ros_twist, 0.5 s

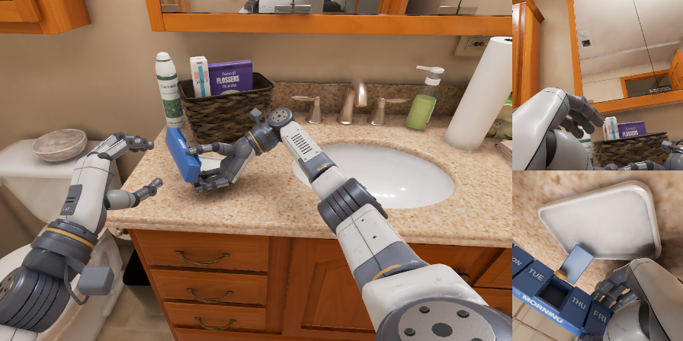R 565 -272 946, 37 91 19, 5 19 -98, 37, tips 15 18 124, 21 71 125, 4 70 125, -13 69 122, -28 88 110. L 488 -163 1036, 32 -90 -29, -46 12 -88, 47, tips 15 -16 124, 21 -78 125, 4 -78 125, -12 -78 122, -27 -80 109. Head -41 37. Camera 105 -57 1296, 60 -53 -60, -66 -75 0

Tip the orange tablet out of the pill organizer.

right_twist: {linear: {x: -0.001, y: -0.001, z: 0.004}, angular: {x: 0.07, y: -0.02, z: 0.00}}
right_gripper: {position: 0.022}
right_thumb: {thumb_x: 0.000, thumb_y: 0.000, thumb_z: 0.000}
right_index: {index_x: 0.000, index_y: 0.000, index_z: 0.000}
right_middle: {middle_x: 0.000, middle_y: 0.000, middle_z: 0.000}
right_ring: {ring_x: 0.000, ring_y: 0.000, ring_z: 0.000}
right_little: {little_x: 0.000, little_y: 0.000, little_z: 0.000}
left_twist: {linear: {x: 0.000, y: 0.000, z: 0.000}, angular: {x: 0.00, y: 0.00, z: 0.00}}
left_gripper: {position: 0.046}
left_thumb: {thumb_x: 0.000, thumb_y: 0.000, thumb_z: 0.000}
left_index: {index_x: 0.000, index_y: 0.000, index_z: 0.000}
left_middle: {middle_x: 0.000, middle_y: 0.000, middle_z: 0.000}
left_ring: {ring_x: 0.000, ring_y: 0.000, ring_z: 0.000}
left_little: {little_x: 0.000, little_y: 0.000, little_z: 0.000}
head: {pan: 0.00, tilt: 0.00}
